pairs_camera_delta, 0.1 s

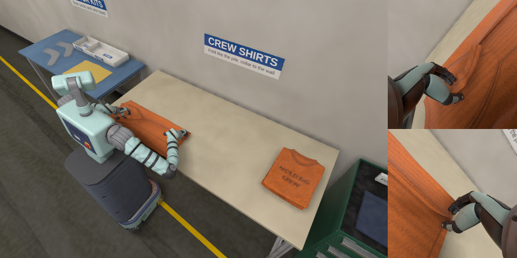R -76 63 1632, 10 56 83, 58 -70 40, 28, tips 13 19 105, 18 60 105, 4 60 105. L -533 -105 1781, 9 56 82, -58 70 -41, 31, tips 13 -17 104, 17 -62 105, 3 -61 105. Base. Camera 1317, -3 -64 -77

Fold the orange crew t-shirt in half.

R: position x=-2 y=+2 z=-2 rotation rx=-2.9 ry=-1.6 rz=+1.4 grip=-1 thumb thumb_x=-1 thumb_y=+0 thumb_z=+0 index index_x=+0 index_y=-1 index_z=+0 middle middle_x=+0 middle_y=-1 middle_z=+0 | L: position x=-1 y=+4 z=-2 rotation rx=-2.8 ry=-1.2 rz=+1.1 grip=-1 thumb thumb_x=+0 thumb_y=+0 thumb_z=+0 index index_x=+0 index_y=+1 index_z=+0 middle middle_x=+0 middle_y=+0 middle_z=+0 | base forward=+0 left=+0 turn_left=+0.0
